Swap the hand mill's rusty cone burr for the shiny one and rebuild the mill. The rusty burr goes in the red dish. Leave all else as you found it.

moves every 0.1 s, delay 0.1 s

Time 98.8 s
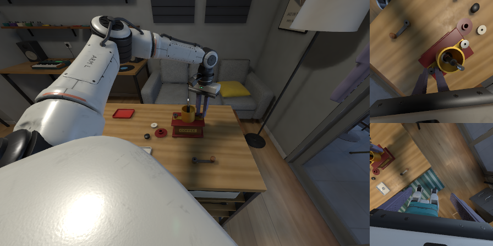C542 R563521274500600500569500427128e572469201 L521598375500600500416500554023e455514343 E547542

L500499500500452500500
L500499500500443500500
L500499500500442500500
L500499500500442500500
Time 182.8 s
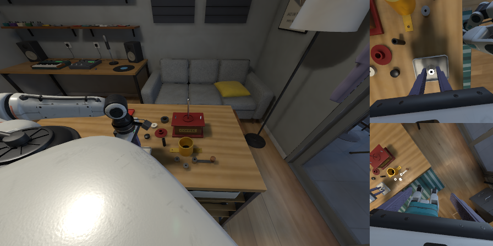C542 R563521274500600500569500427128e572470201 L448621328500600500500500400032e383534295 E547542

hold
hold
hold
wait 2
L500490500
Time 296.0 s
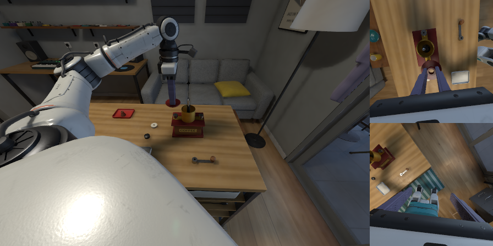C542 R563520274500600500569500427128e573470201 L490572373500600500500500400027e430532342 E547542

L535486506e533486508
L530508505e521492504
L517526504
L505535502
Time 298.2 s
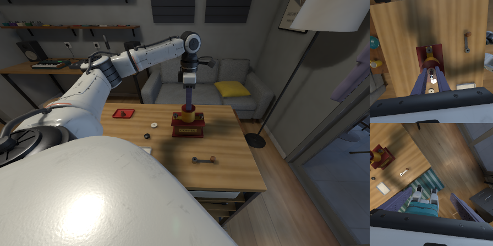C542 R563520274500600500569500427128e572470201 L504587375500600500500500400027e438535345 E547542

L500501500
hold
hold
L500501500500500500515
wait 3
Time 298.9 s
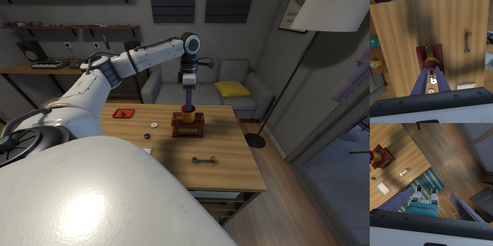C542 R563521274500600500569500427128e573470201 L504587375500600500500500400041e437535345 E547542

hold
hold
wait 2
L500487500
L500474500
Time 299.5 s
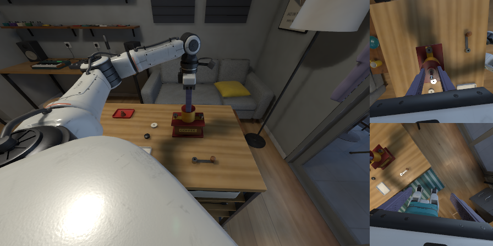C542 R563520274500600500569500427128e573470201 L504587375500600500500500400042e438534345 E547542

L501463500
L498461500e506484500
L487478502
L474502504500500500503
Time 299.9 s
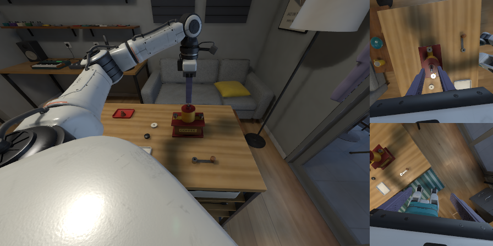C542 R563521274500600500569500427128e572470201 L503572376500600500499500400042e438529345 E547542

L465523506
L462534507500500500505
L462539507
L462539506
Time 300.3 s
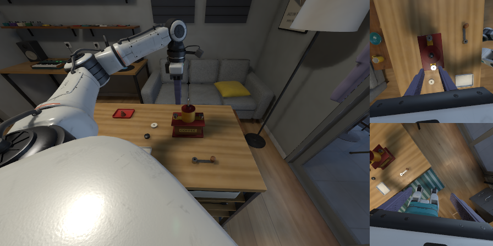C542 R563521274500600500569500427128e573470201 L488582378500600500500500400047e424535340 E547542

L462539506
L462539507500499500503
L462539506
L462539506
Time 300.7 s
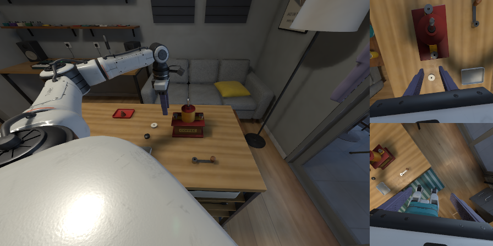C542 R563521274500600500569500427128e573470201 L471600381500600500500500400050e412538333 E547542

L463537506
L466536506
L478530504
L489523502
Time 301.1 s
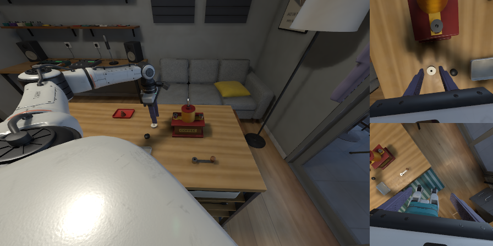C542 R563521274500600500569500427128e573470201 L456616383500600500500500400050e406538328 E547542

L496513501
L499505500
hold
hold
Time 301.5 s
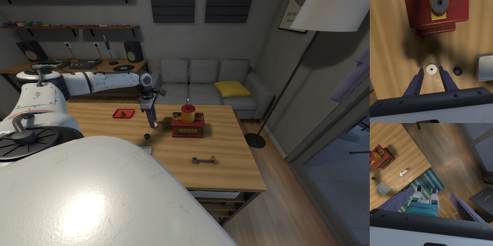C542 R563521274500600500569500427128e573470201 L454621383500600500500500400050e406538328 E547542

hold
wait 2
L500505500
L500510500
L500511500
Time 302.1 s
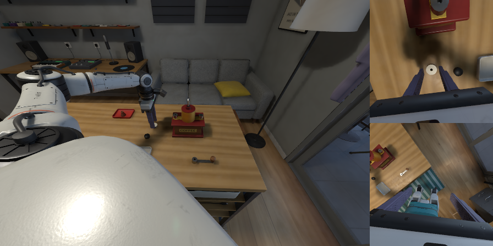C542 R563521274500600500569500427128e573470201 L454623383500600500500500400050e406538328 E547542

L500510500
L500506499
hold
L500500500
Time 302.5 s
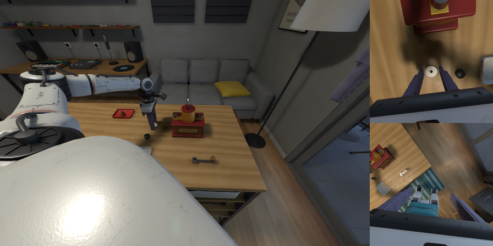C542 R563521274500600500569500427128e573470201 L454626383500600500500500400050e406539329 E547542

L500500500500500500460
L501500500500500500460
L501500500500500500460
hold
L500500500500500500463
hold
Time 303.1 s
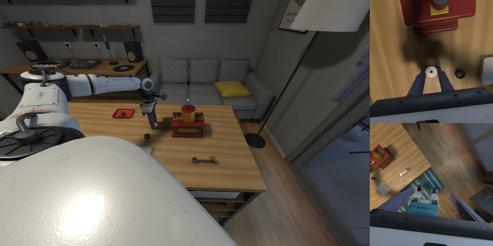C542 R563521274500600500569500427128e573470201 L455626383500600500500500400037e406539329 E547542

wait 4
L500490500
L501479500
L506470499
L512463498
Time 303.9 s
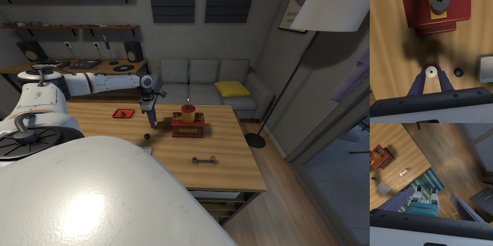C542 R563521274500600500569500427128e573470201 L455620383500600500500500400037e406538328 E547542

L522458497
L530456495
L534455494500501501500
L534455494
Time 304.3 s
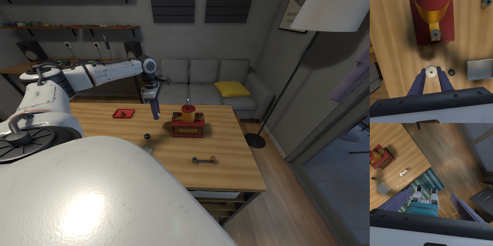C542 R563521274500600500569500427128e573470201 L466601381500600500500500400037e411538332 E547542

Re500500501 L534455495e526492517
L535455495e529487516
L536455494e532486516
L536458493e534489515
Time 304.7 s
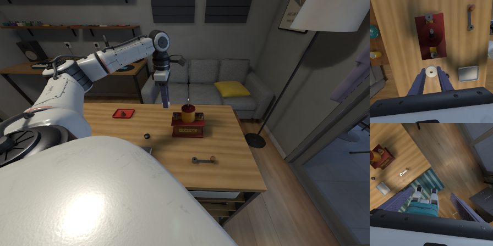C542 R563521274500600500569500427128e573470201 L481581379500600501500501400037e423533339 E547542

L541464493e539487514
L544474493
L539492494
L529509495
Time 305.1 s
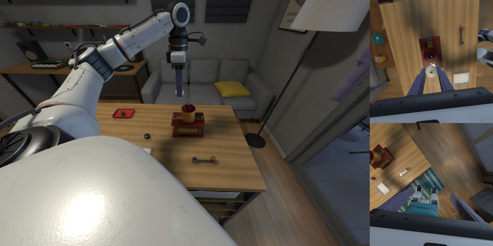C542 R563520274500600500569500427128e572470201 L499567376499600500500500400037e439528345 E547542

L515514498
L504510500
L500505500
hold
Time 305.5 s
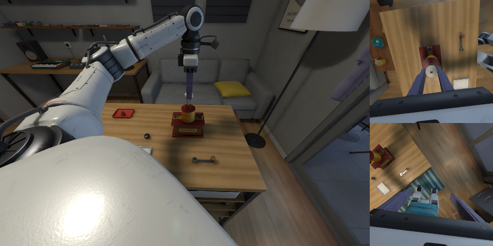C542 R563520274500600500569500428128e572470201 L505571375499600500500500400037e441530345 E547542

hold
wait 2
L500501500
L500503500
L500505500
